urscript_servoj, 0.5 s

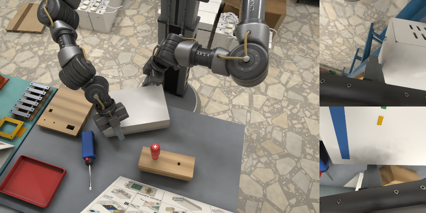R joints 62 5 -77 60 -52 -23 70, 625 36 63, 27 40 -88, -82 57 0, 0. L joints 67 20 -108 119 -48 -44 108, 370 20 63, 21 -40 -89, 89 46 0, 0. Torso joints 881. Base. Camera 847 284 794, -47 -19 -86, -38 92 0
servoj([1.0735, 0.0950, -1.3407, 1.0539, -0.9085, -0.4008, 1.2298]) # right
rq_move(255) # right
servoj([1.1687, 0.3423, -1.8865, 2.0749, -0.8312, -0.7690, 1.8895]) # left
rq_move(255) # left
set_torso([0.881])
set_base([0.000, 0.000, 0.0000])

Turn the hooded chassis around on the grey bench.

servoj([1.0651, 0.1560, -1.3717, 1.1206, -0.8886, -0.3904, 1.2472]) # right
rq_move(254) # right
servoj([1.1638, 0.4200, -1.9081, 2.0761, -0.7491, -0.7456, 1.7822]) # left
set_base([0.000, 0.000, 0.0002])
